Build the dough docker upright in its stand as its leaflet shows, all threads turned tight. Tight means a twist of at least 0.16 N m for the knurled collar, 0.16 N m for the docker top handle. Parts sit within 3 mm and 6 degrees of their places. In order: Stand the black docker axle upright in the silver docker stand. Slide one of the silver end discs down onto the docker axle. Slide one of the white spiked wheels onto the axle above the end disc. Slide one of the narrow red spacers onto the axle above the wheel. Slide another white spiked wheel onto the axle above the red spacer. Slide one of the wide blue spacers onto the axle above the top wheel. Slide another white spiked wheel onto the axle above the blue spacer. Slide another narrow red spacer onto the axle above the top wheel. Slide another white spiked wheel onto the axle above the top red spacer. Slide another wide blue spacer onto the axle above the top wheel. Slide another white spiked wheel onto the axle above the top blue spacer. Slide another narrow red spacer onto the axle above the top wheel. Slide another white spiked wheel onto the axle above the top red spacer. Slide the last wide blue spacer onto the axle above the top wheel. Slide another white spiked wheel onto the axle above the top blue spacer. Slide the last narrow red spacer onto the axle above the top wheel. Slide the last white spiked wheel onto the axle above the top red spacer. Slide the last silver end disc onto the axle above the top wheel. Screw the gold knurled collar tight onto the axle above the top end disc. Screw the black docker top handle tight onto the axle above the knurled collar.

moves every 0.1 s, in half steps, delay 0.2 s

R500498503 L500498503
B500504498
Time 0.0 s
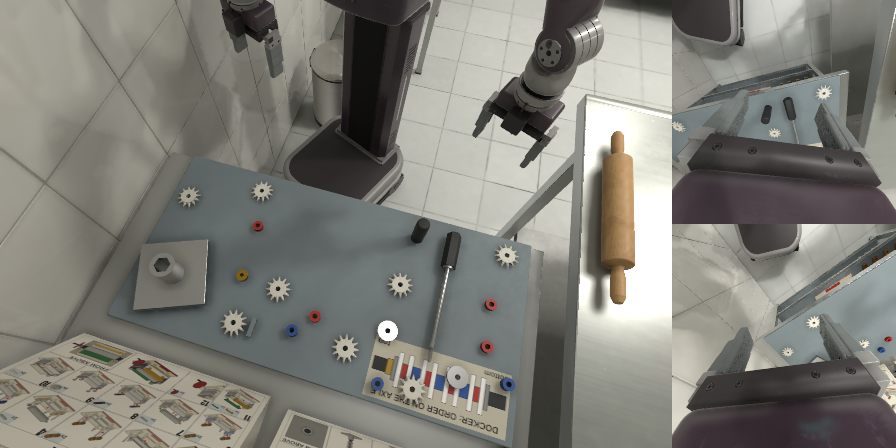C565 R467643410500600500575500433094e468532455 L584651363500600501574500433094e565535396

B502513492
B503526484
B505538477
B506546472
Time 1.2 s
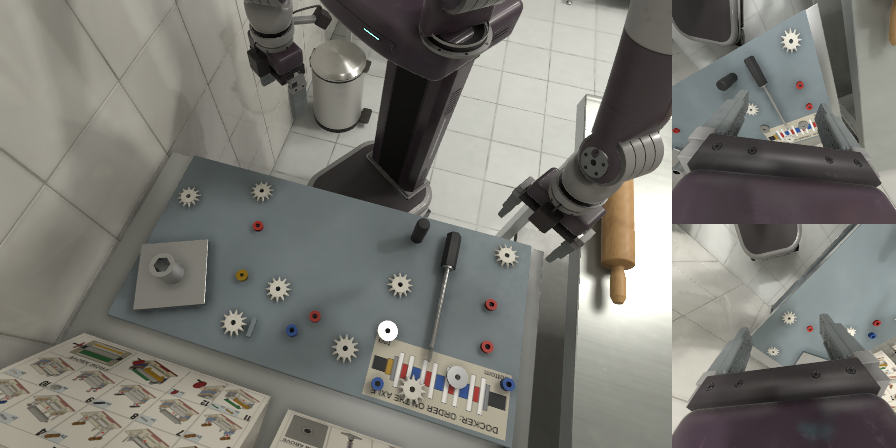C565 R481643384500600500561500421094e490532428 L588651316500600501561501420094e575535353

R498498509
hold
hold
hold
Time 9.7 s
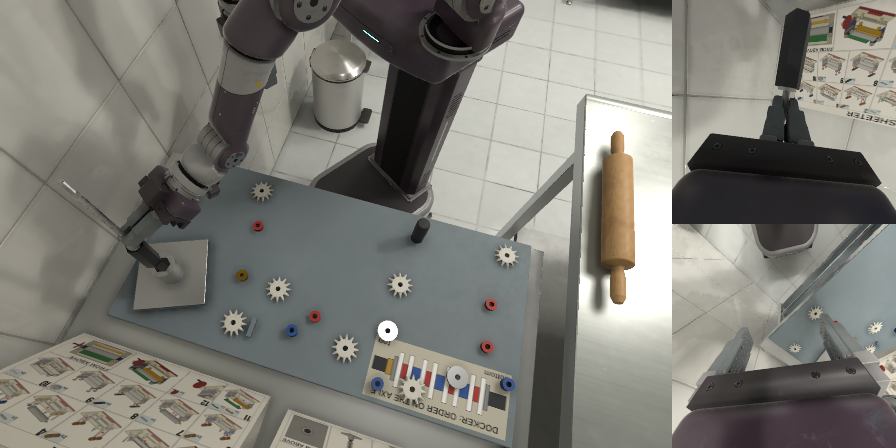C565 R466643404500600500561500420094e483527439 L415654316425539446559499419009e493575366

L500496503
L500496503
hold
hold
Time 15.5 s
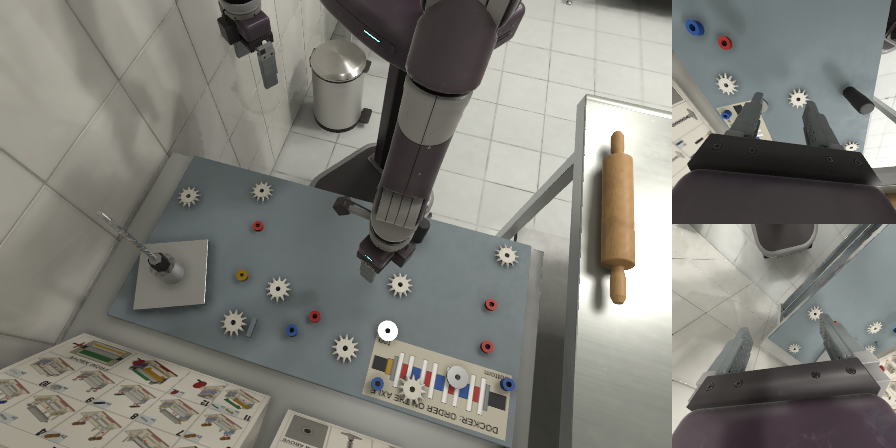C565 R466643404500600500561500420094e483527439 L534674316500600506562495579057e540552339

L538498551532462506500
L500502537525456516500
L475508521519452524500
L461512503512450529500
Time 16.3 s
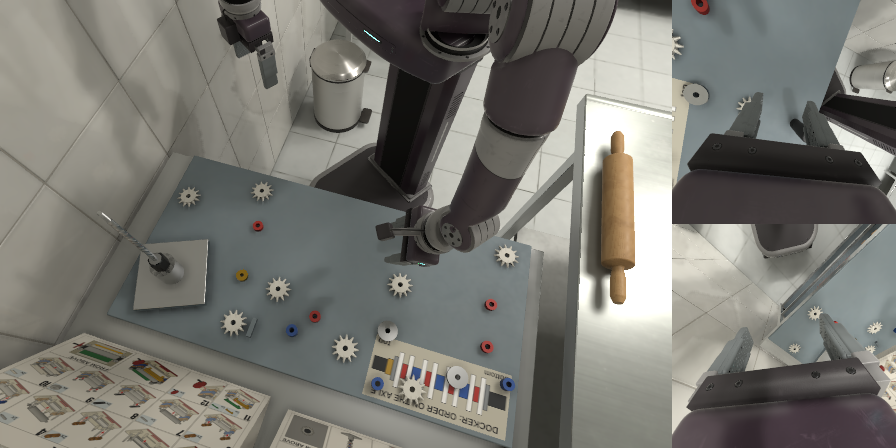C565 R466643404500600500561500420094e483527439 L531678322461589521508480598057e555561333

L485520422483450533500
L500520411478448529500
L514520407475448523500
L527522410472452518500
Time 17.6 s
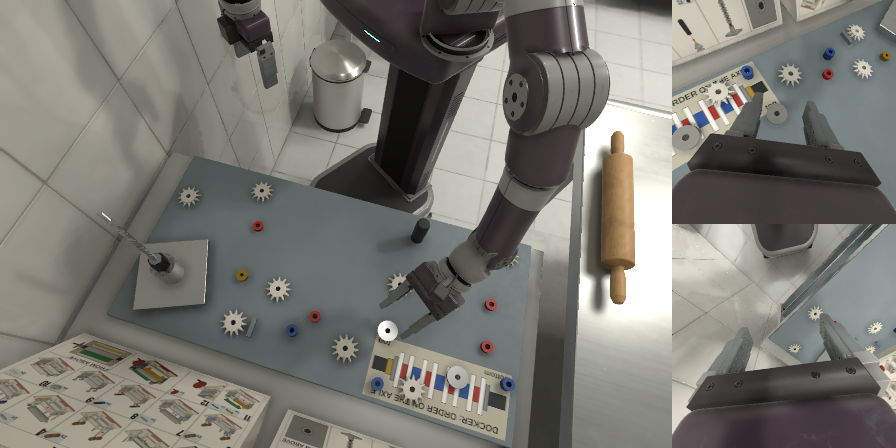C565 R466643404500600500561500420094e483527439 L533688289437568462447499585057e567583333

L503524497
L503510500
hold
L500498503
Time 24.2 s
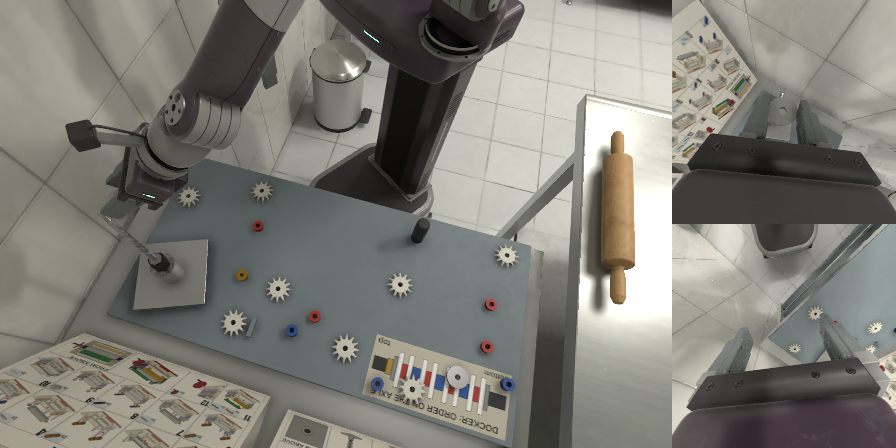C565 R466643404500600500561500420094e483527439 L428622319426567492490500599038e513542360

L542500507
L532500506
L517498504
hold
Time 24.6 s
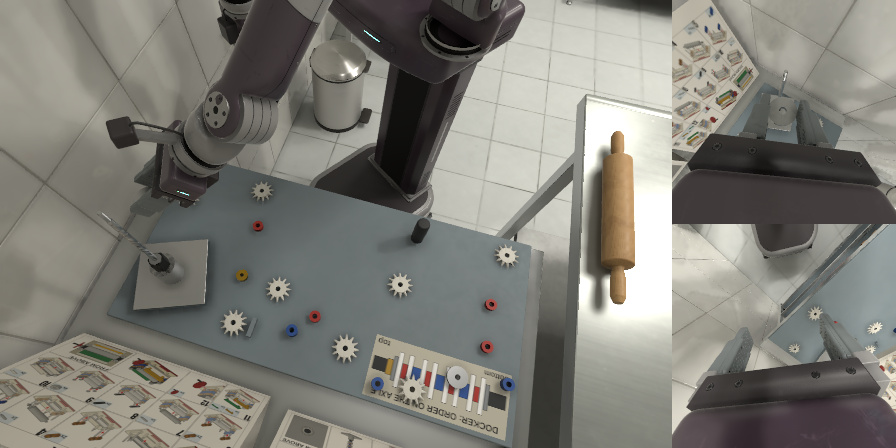C565 R466643404500600500561500420094e483527439 L437622320426567492490500599038e518539361

hold
hold
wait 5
L483498501
L463498500
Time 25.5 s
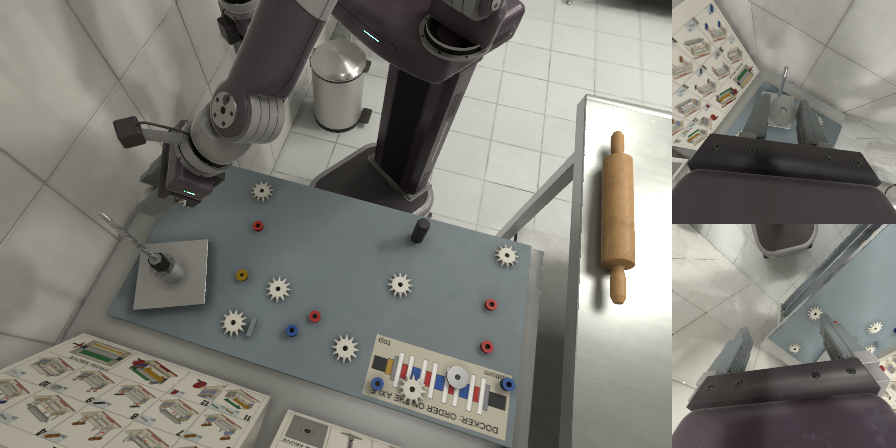C565 R466643404500600500561500420094e483527439 L437622320426567492490500600038e518539361

L453496497
L453496497
L462496499
L472496499
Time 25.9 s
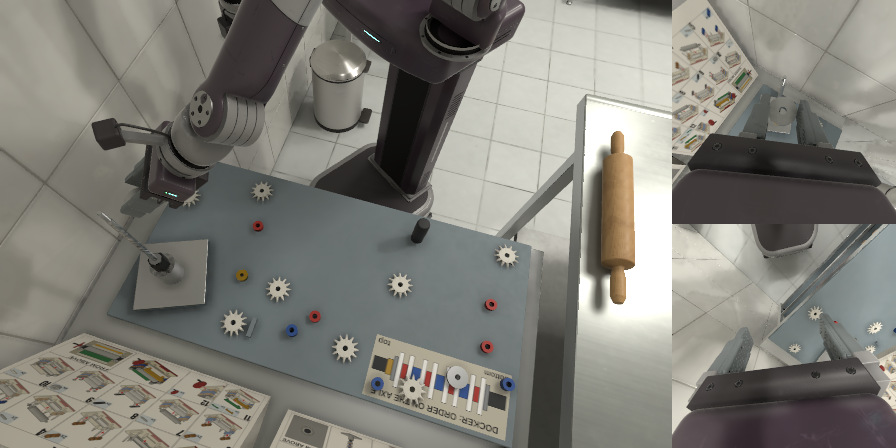C565 R466643404500600500561500420094e483527439 L429623319426567493490500600038e513542360

L486496501
hold
hold
hold
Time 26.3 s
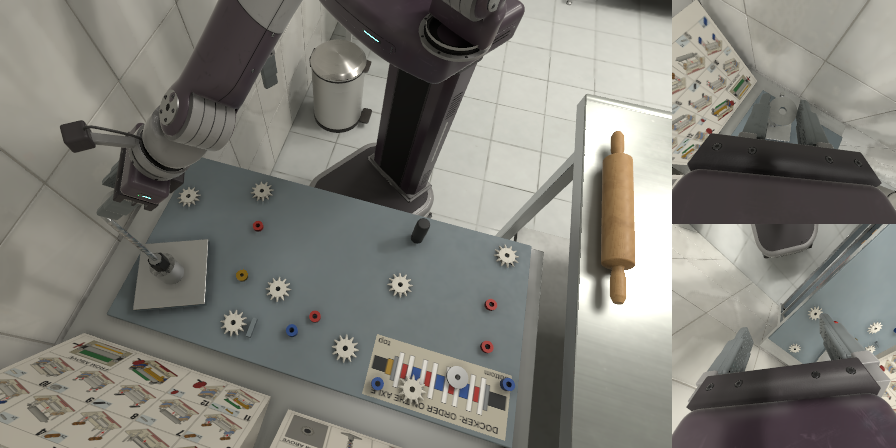C565 R466643404500600500561500420094e483527439 L424623319426567492490500600038e511544360

hold
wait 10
L484498500
L470502498
L466506497
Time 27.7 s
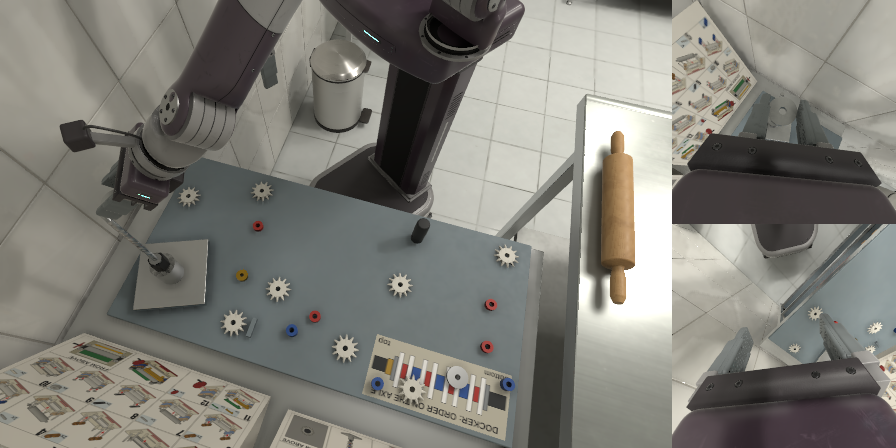C565 R466643404500600500561500420094e483527439 L423622319426567492490500600038e510545360

L469506497
L479504497
L487506500
L496512502
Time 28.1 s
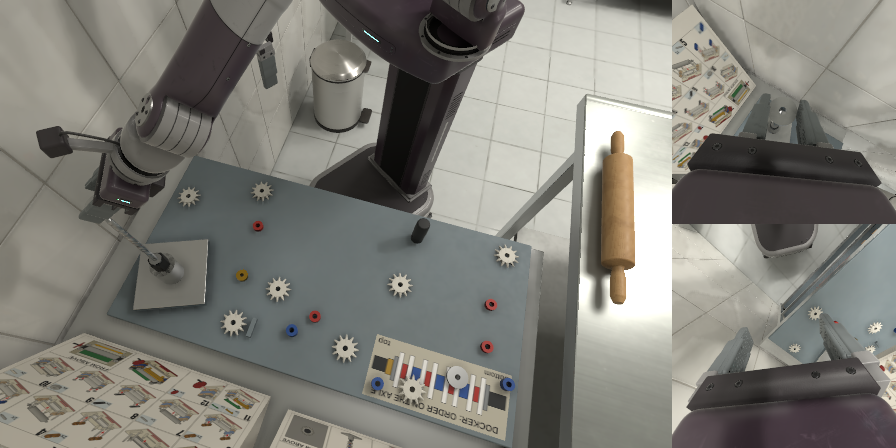C565 R466643404500600500561500420094e483527439 L416624317426567493490500600038e505550359

L500518503
L502522501
L502524501
L503522503
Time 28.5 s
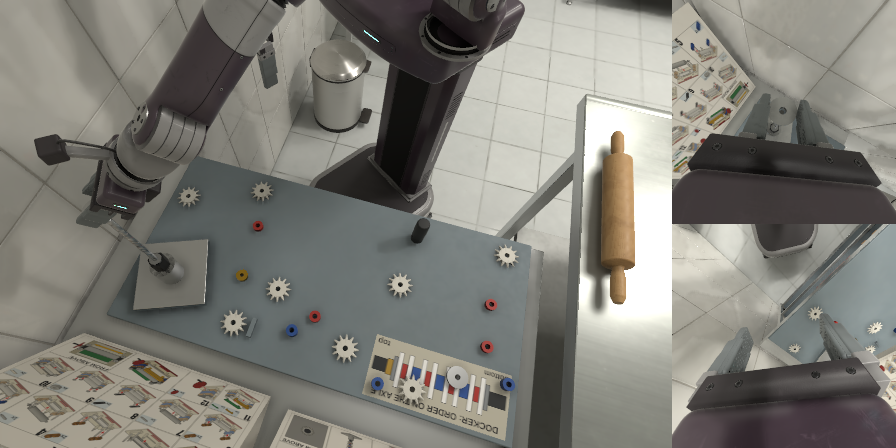C565 R466643404500600500561500420094e483527439 L415628317426567492490500600038e504553358

L503520503
L502516501
L502514501
hold
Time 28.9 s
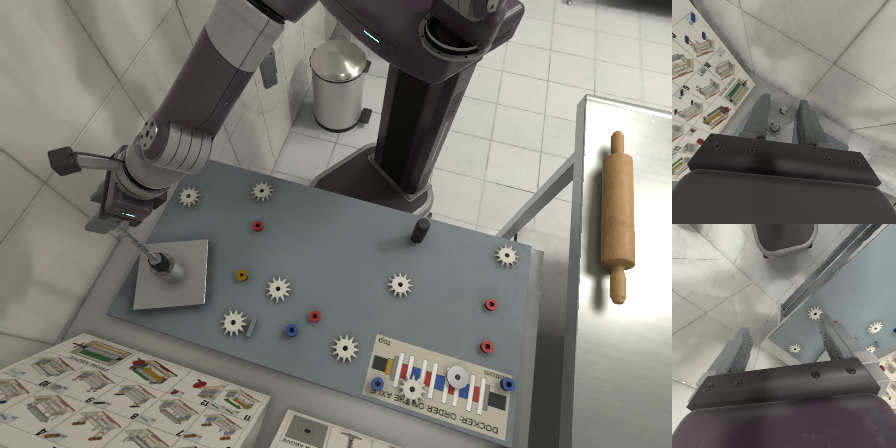C565 R466643404500600500561500420094e483527439 L415633317426567492490500600038e503556357

L502500504
hold
hold
hold
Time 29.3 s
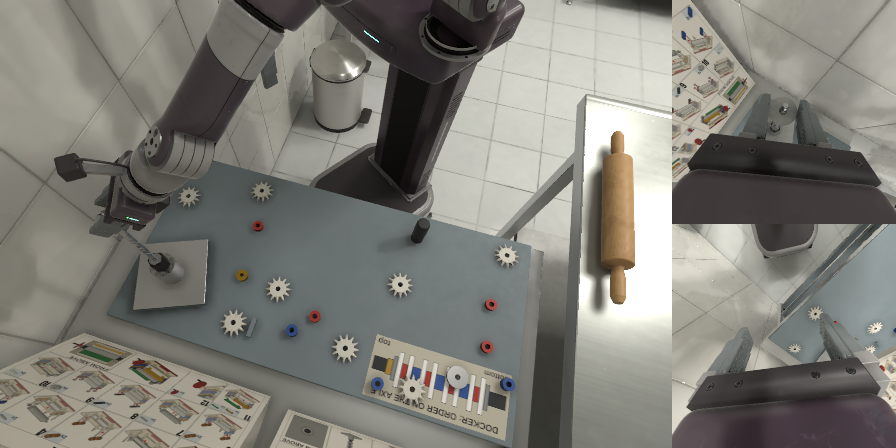C565 R466643404500600500561500420094e483527439 L415635317426567492490500600038e503557357

hold
L502530501
L502564501
L502582501
L502588501
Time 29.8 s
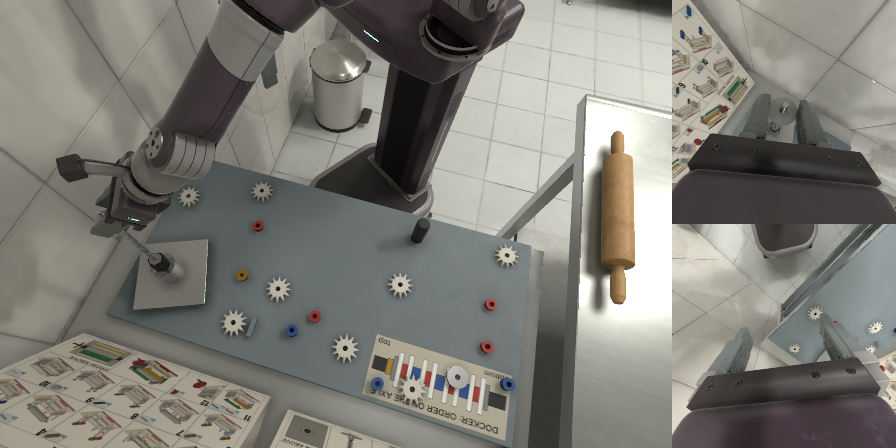C565 R466643404500600500561500420094e483527439 L415640317426567493490500600038e502562356

L502590501
L503588503
L503582503
L503574503
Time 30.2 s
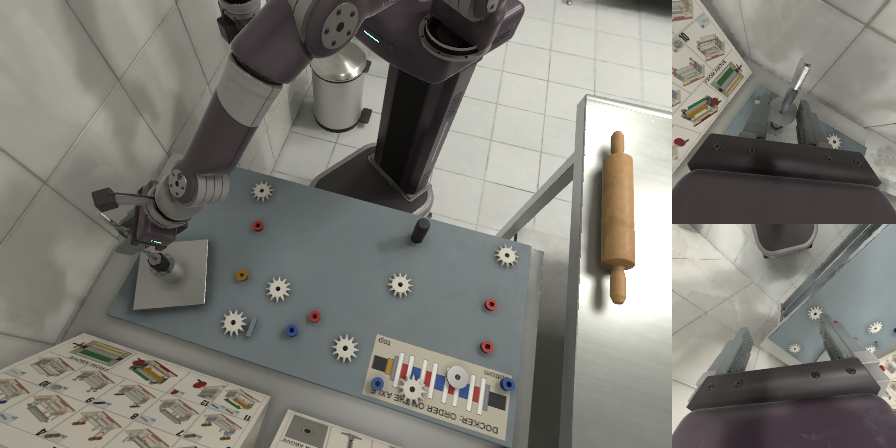C565 R466643404500600500561500420094e483527439 L415660317426567493490500600038e499578354

L503562503
L502546501500500500515
L502524501
hold
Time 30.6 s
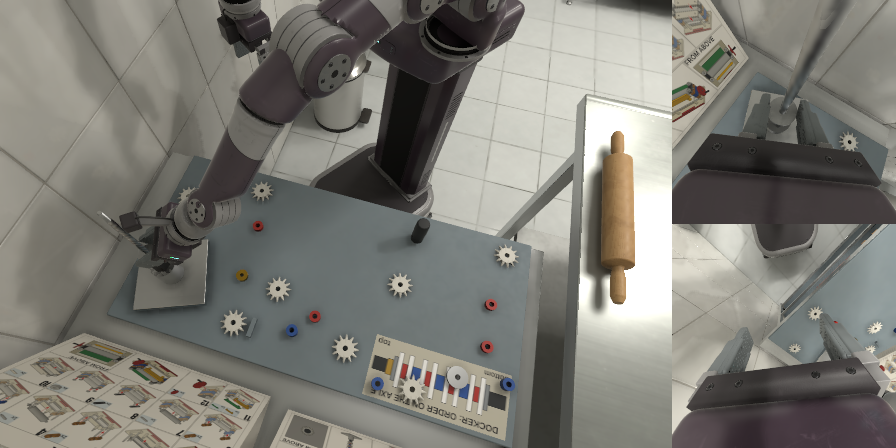C565 R466643404500600500561500420094e483527439 L415677317426567493490500600040e498591353

hold
L507496504
L532490506
L562482508
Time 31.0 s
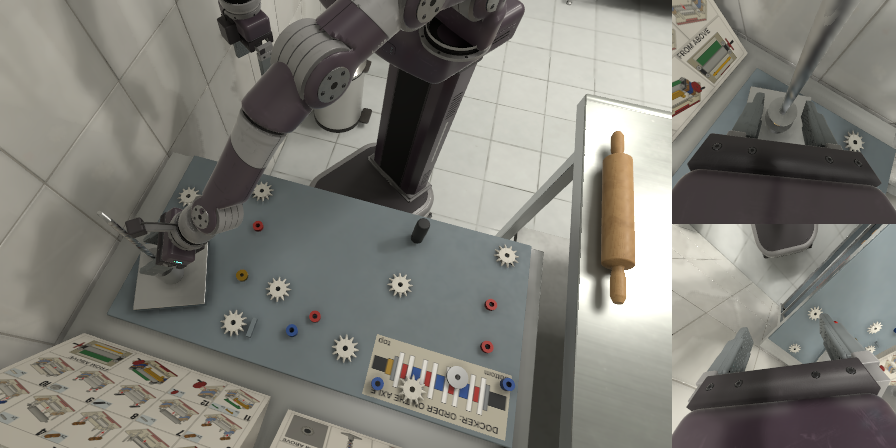C565 R466643404500600500561500420094e483527439 L415677317426567493490500600053e498591353

L589480507
L601484507500500500514
L608494503500498500500
L609506498
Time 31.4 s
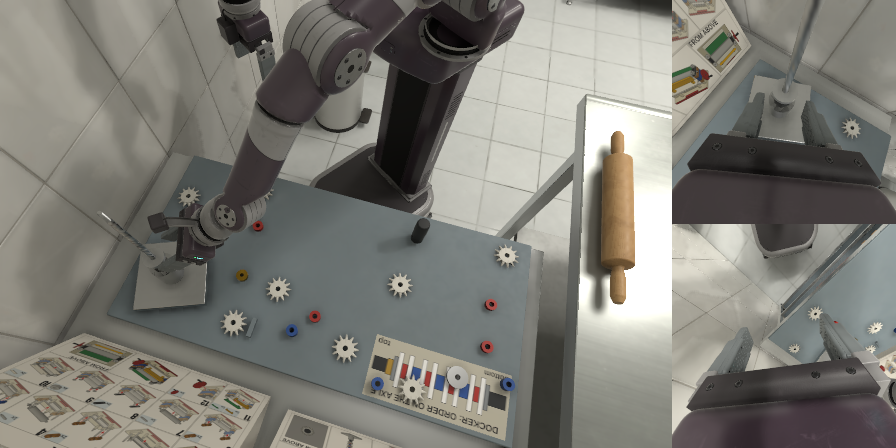C565 R466643404500600500561500420094e483527439 L430674318426567492490501599054e507581352

L609514495501498498500
L609516495
L610514497500498500500
L610512497500498500500
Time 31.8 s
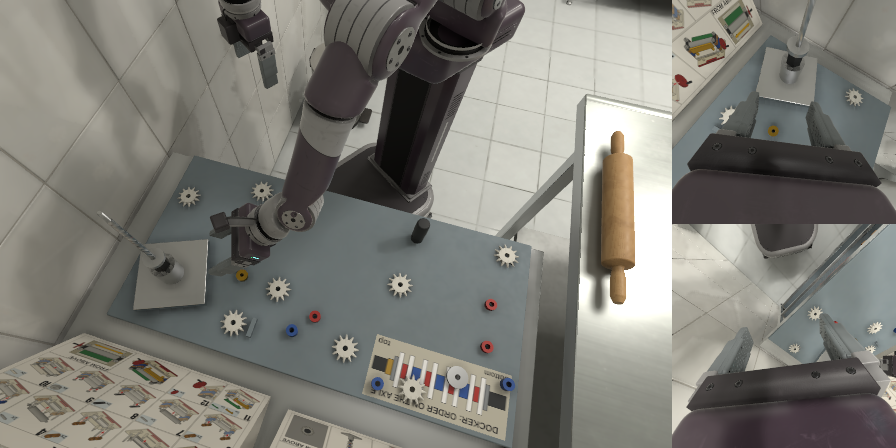C565 R466643404500600500561500420094e483527439 L454676317426567491488500599067e520577349

L609512495501498498500
L609514495501496498500
L608514497
L609514495500498500500
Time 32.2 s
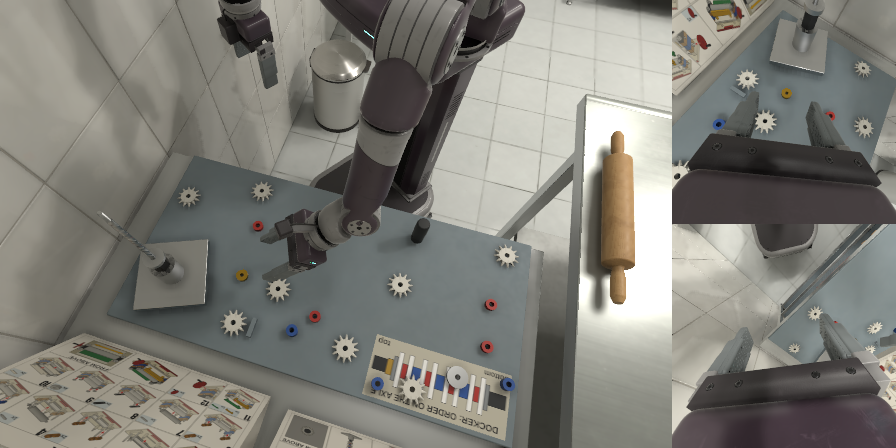C565 R466643404500600500561500420094e483527439 L478678316426567490486500599067e534576345

L612514498500498500500
L612514498501496498500
L610514497
L609512495
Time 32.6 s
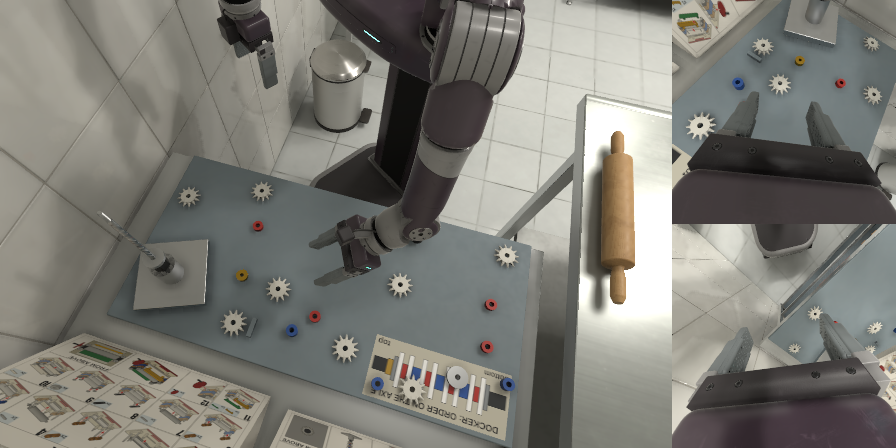C565 R466643404500600500561500420094e483527439 L502682315426566488484500599067e551577341

L609512495500498500500
L608514497501496498500
L602518497500496497500
L591522498
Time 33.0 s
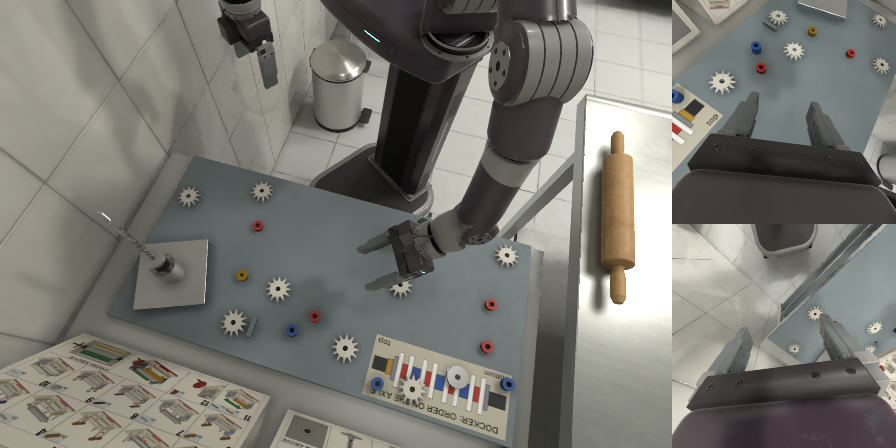C565 R466643404500600500561500420094e483527439 L526685313426566487482500598067e569580339

L558530500
L526534501
L507524501
L502510501
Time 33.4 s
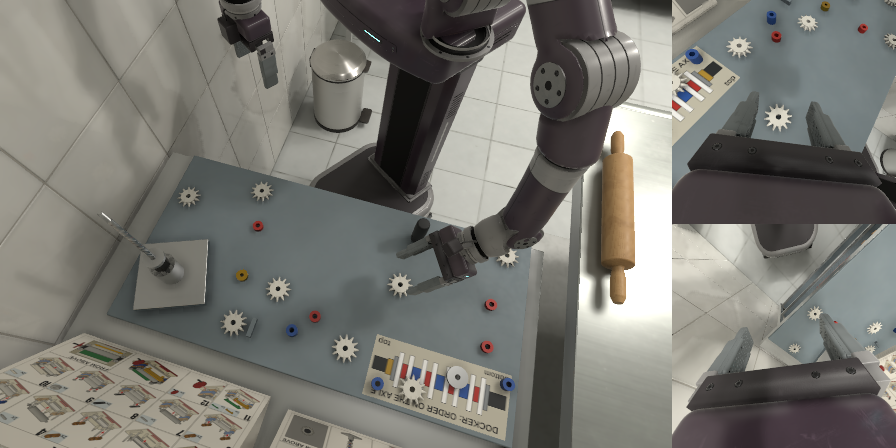C565 R467643404500600500561500420094e483527439 L542690312427567486481500598067e579586339

hold
hold
hold
hold
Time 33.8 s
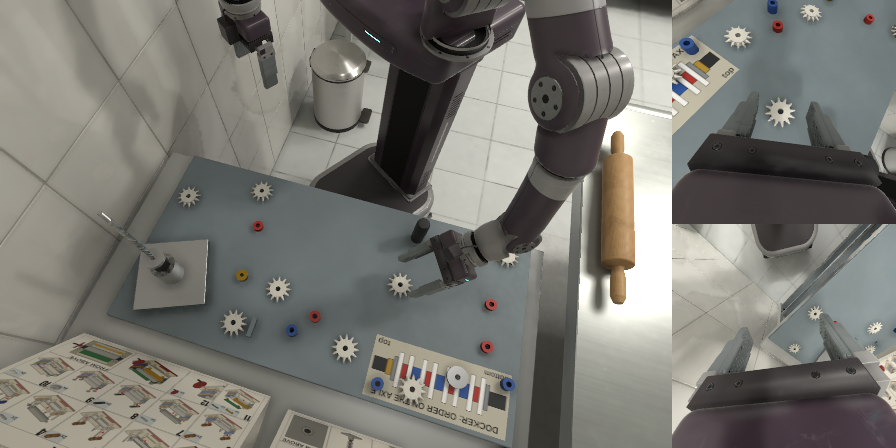C565 R466643404500600500561500420094e483527439 L542693312427567486481500598067e579588339

L492516501
L482534500
L484536500
L492532501
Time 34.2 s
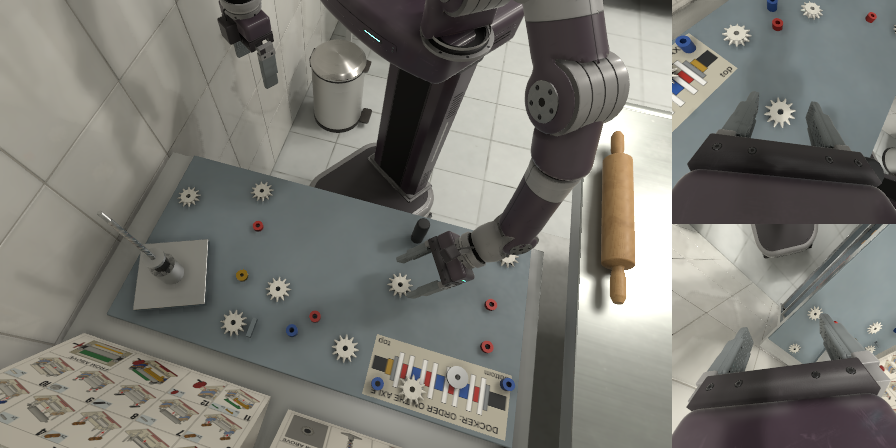C565 R466643404500600500561500420094e483527439 L540697312427567486481500598067e577592338

L496524502
L499514502
L502508501
L502506501
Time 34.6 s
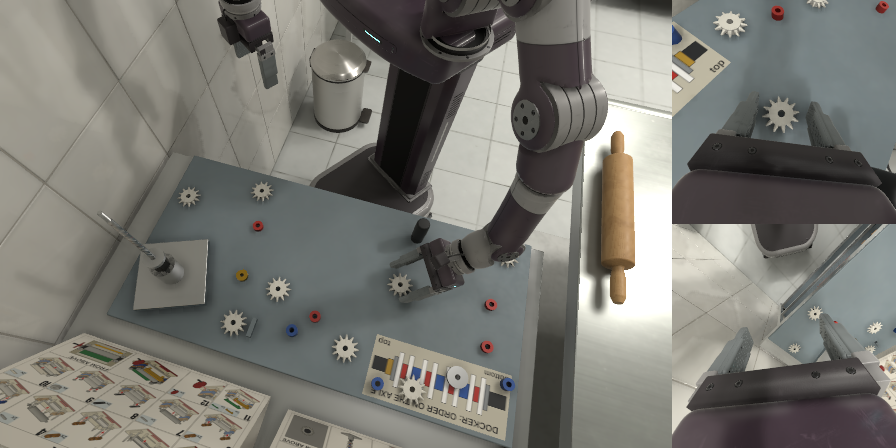C565 R466643404500600500561500420094e483527439 L539703312427567486481500598067e576597338

hold
hold
L500498503500500500464
hold
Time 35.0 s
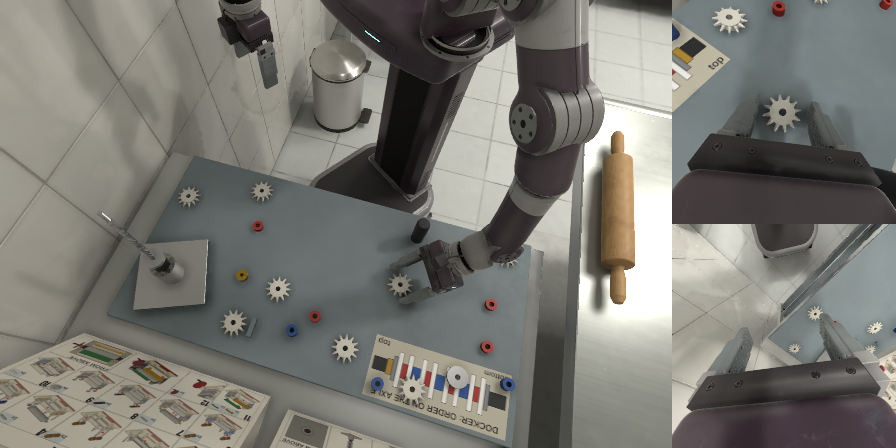C565 R466643404500600500561500420094e483527439 L539704311427567486481500598067e577598338

hold
hold
L500494503
L497470503
L493444502
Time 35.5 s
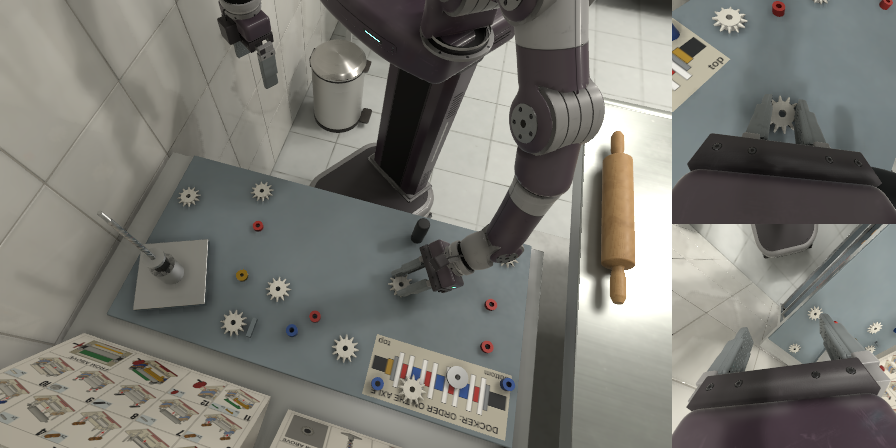C565 R466643404500600500561500420094e483527439 L539704312427567486481500598033e577598338

L471428504
L445422506500502500500
L424424506499504502500
L411434509500504503500
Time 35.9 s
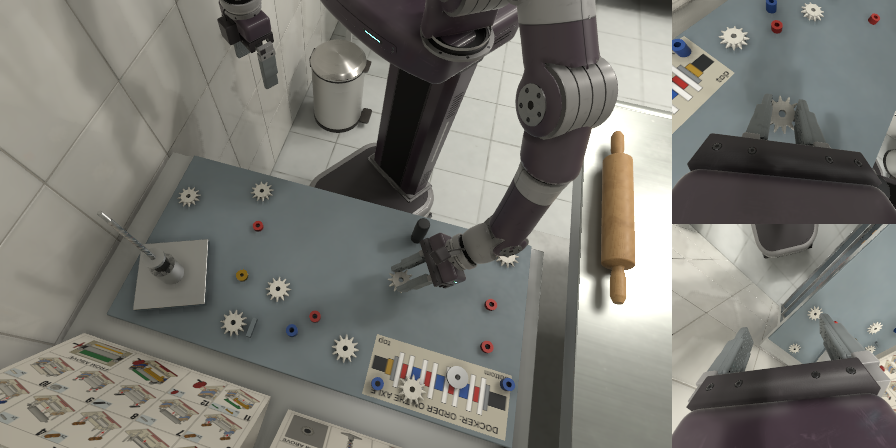C565 R466643404500600500561500420094e483527439 L535692312428567486481500598033e571584339

L407436508
L407436508500504503500
L408436509
L408436509
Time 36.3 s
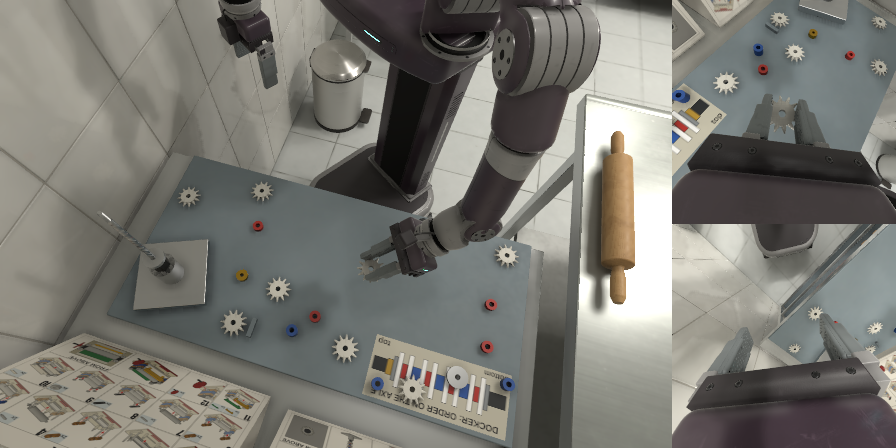C565 R466643404500600500561500420094e483527439 L516677313427568487482500598033e556571342

L406436509502504501500
L406436509
L408436509499504502500
L408434509
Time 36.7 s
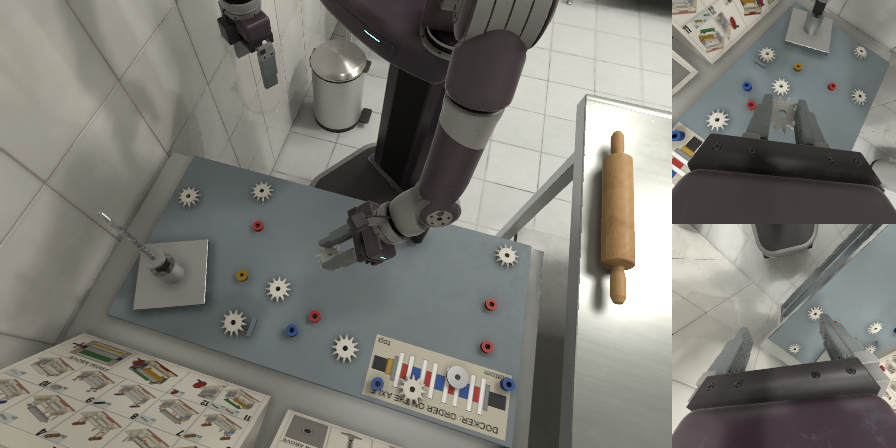C565 R466643404500600500561500420094e483527439 L495664315427568489484500599033e543560347

L408434509
L408436509500504503500
L408436509
L408438509
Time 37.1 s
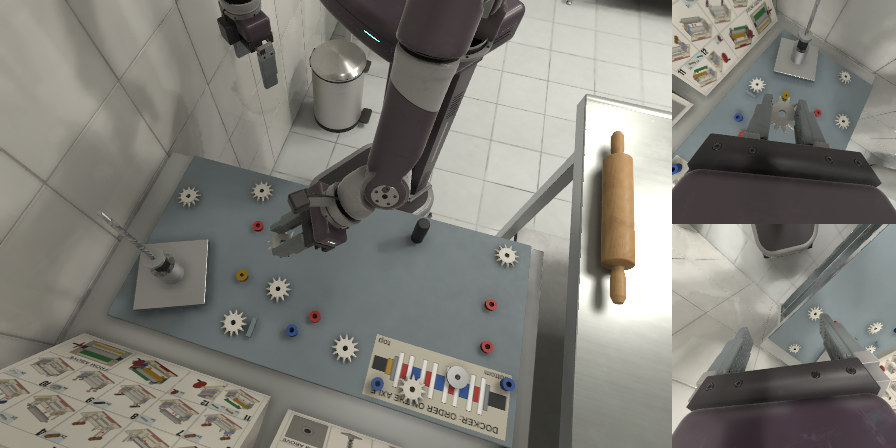C565 R466643404500600500561500420094e483527439 L475651316427567489486500599033e533551354

L408438509500504500500
L408436509
L411436509499502502500
L411436509499502502500
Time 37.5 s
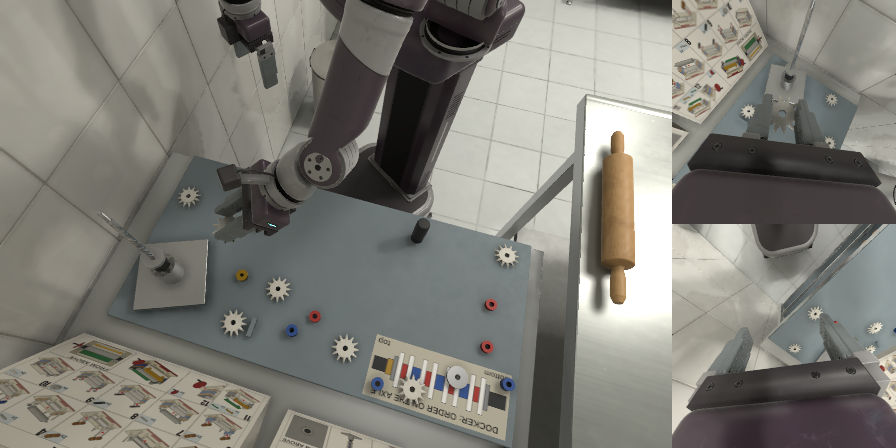C565 R466643404500600500561500420094e483527439 L455638318427568492488500599033e524545359

L415444507
L421454504500502503500
L433470501
L453488500
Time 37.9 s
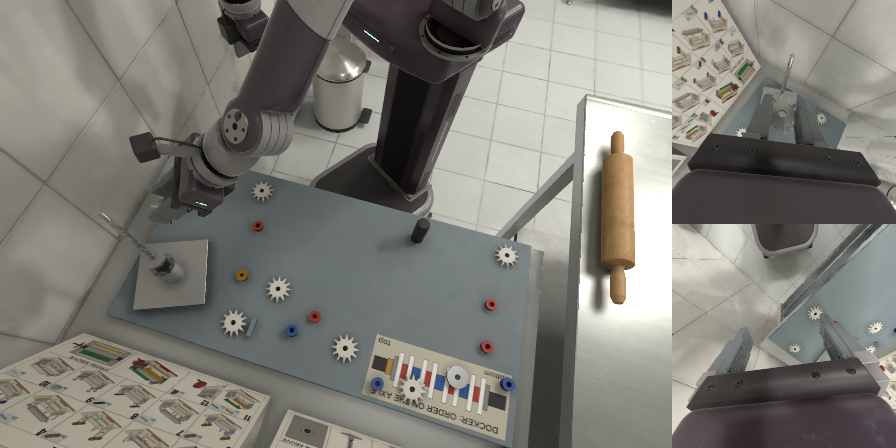C565 R466643404500600500561500420094e483527439 L435625319427567492490500599033e516543361

L477494499
hold
hold
hold
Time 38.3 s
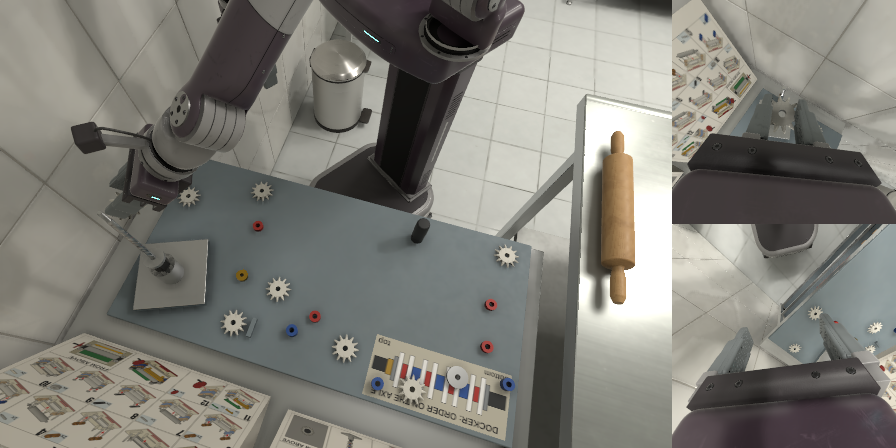C565 R466643404500600500561500420094e483527439 L426623319426567493490500600033e513545360

L480500499
L457502498
L451504495
L456504497
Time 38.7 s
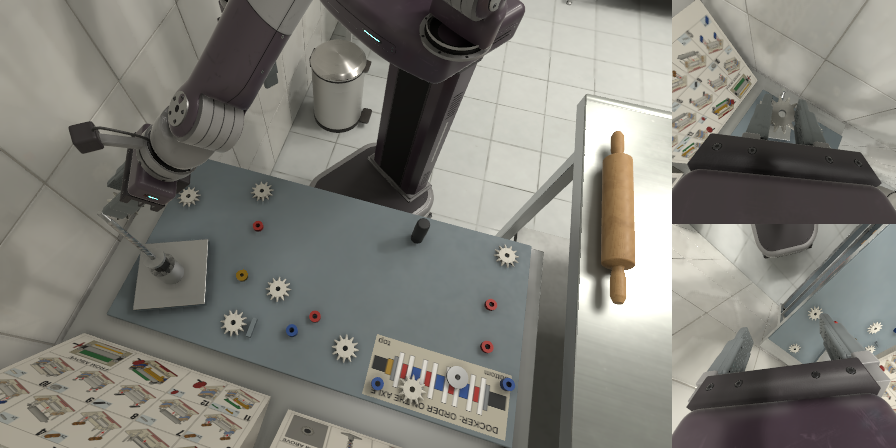C565 R466643404500600500561500420094e483527439 L422623318426567493490500600033e510547360

L467504498
L482506500
L493512502
L499518502
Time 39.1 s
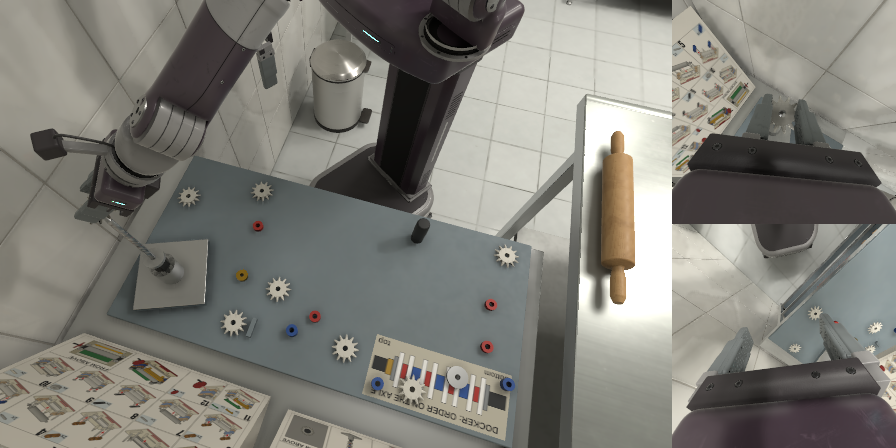C565 R466643404500600500561500420094e483527439 L414625317426567493490500600033e505552359

L502524501500500500500
L502526501
L502522501
L502518501
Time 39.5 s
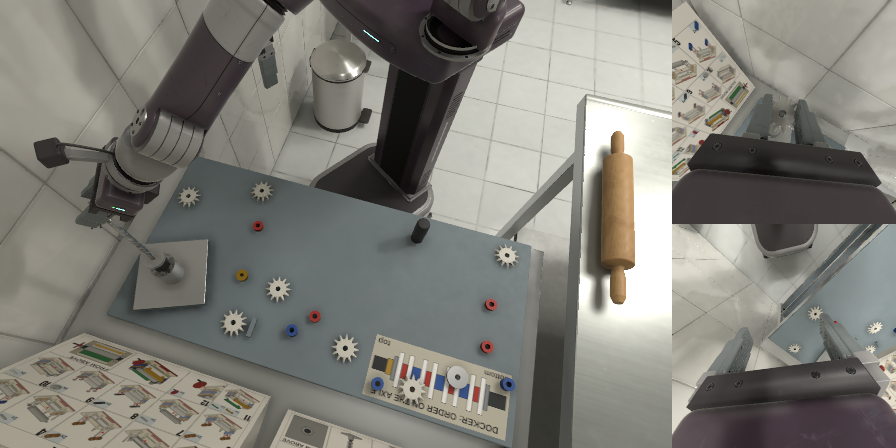C565 R466643404500600500561500420094e483527439 L414630317426567493490500600033e504556358

L502518501
L503516503
hold
L500498503
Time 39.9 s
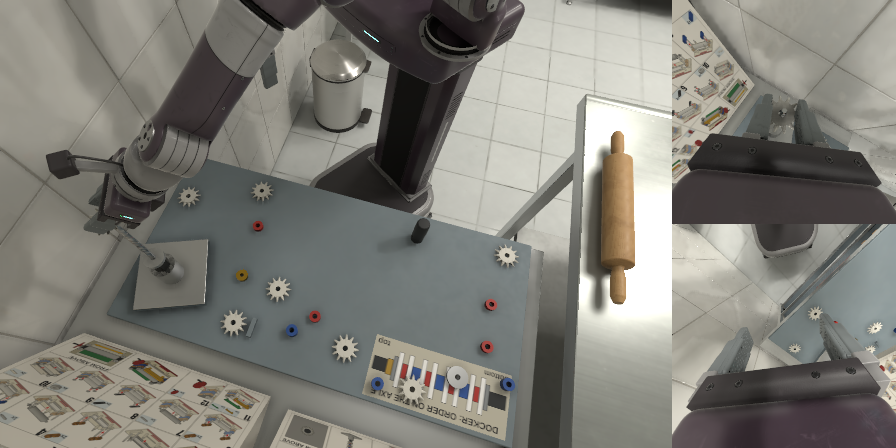C565 R466643404500600500561500420094e483527439 L414635317426567493490500600033e503558357

hold
hold
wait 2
L502538501
L502580501
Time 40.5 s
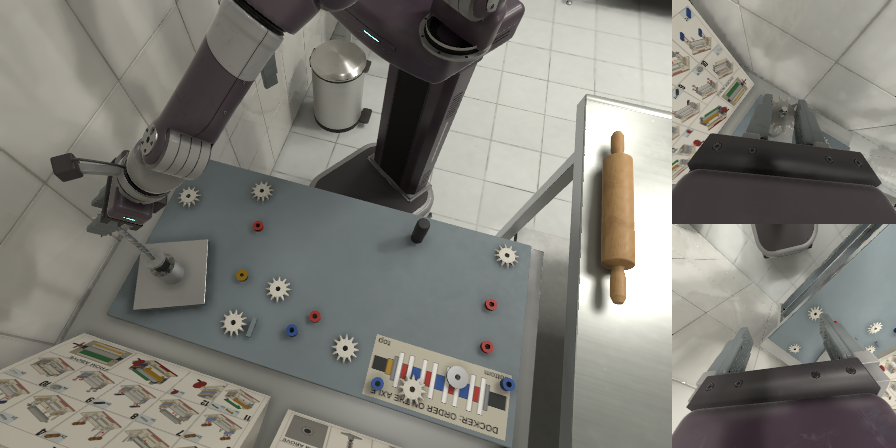C565 R466643404500600500561500420094e483527439 L414635317426567493490500600033e503559357

L502602501
L502608501
L503606503
L503598503
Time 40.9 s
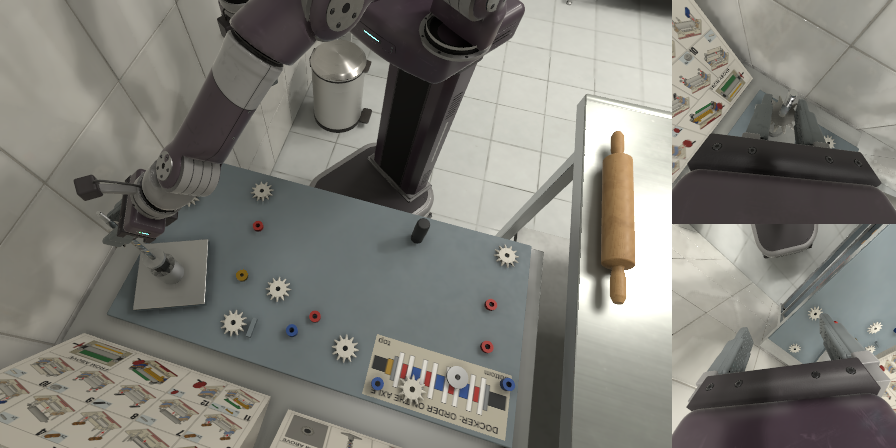C565 R466643404500600500561500420094e483527439 L413656317426567493490500600033e500574355

L503580503
L503560503499500502534
L503532503
L503510503
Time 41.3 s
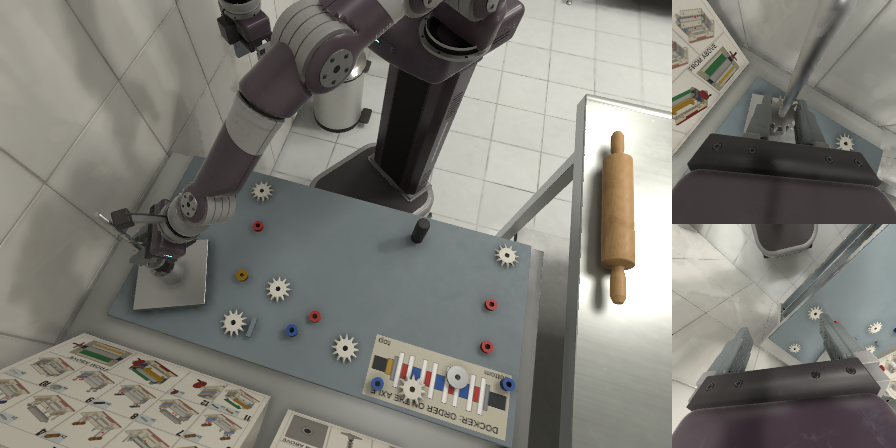C565 R466643404500600500561500420094e483527439 L414672317426567493490500600033e499590354

hold
L506496502
L530490505
L559484508
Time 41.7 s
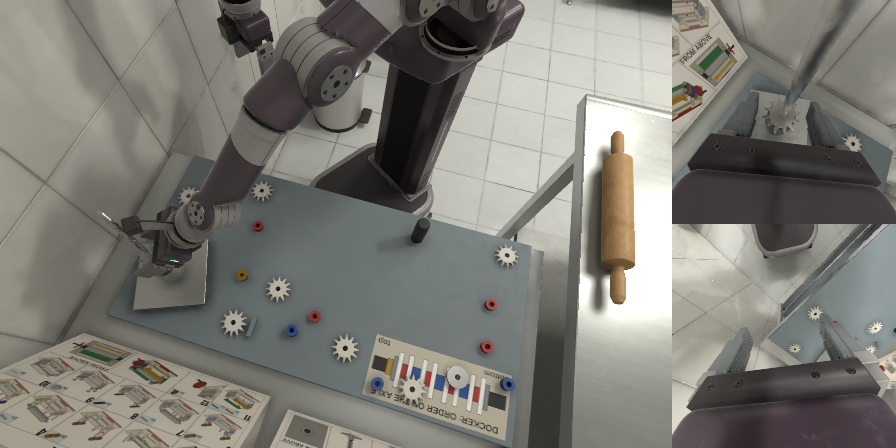C565 R466643404500600500561500420094e483527439 L414675317426567493490500600067e499591354

L583480507
L597484503501500498472
L601498489501498498500
L602514476
